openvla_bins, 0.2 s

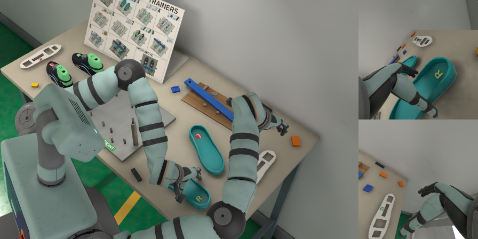R 255 48 1228, -1 64 77, 92 -30 26, 81, tips 13 -10 103, 18 89 104, 3 90 105. L 29 215 1341, 0 64 77, -72 53 -45, 81, tips 13 10 103, 18 -89 104, 3 -90 105. Base. Camera 1195, 1 -64 -77

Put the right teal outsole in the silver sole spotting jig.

128 128 128 128 128 128 255 128 128 128 128 128 128 128 128 128 127 130 131 128 128 128 255 128 128 128 128 128 128 128 128 128 128 128 128
